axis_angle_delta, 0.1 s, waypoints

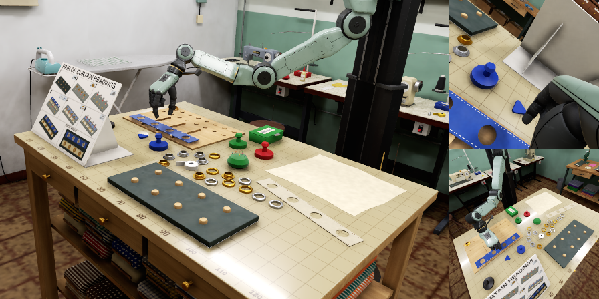R 767 -286 85, -1 0 -100, 96 30 -1, 30, tips 19 22 149, 19 91 150, 8 52 89, -14 48 80. Base. Camera 1356 1239 595, -47 -80 -37, -87 48 7

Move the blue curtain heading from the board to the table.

position: 0.2 -1.0 -0.3; rotation: -0.79 -0.61 -0.08 0.6; gripper: 3.0; thumb: 0.0 0.0 0.0; index: 0.0 0.0 0.0; middle: 0.0 0.0 0.0; ring: 0.0 0.0 0.0
base: 0.0 0.0 0.0
